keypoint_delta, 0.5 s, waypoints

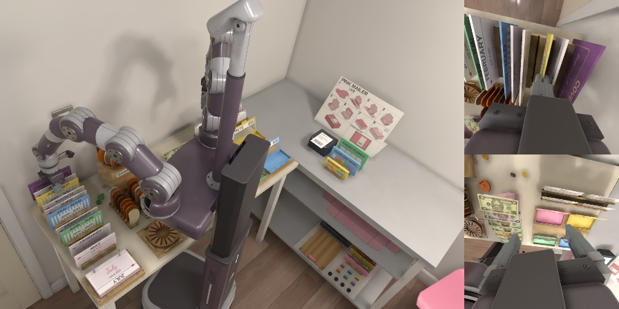R 37 1063 1367, 0 100 0, 44 1 90, 94. L -536 1240 935, 0 100 0, -70 0 72, 2. Base. Camera 1434, 9 71 70, 99 -13 0

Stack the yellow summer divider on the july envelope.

R500500500 L536384470453489519446497526 B500500500
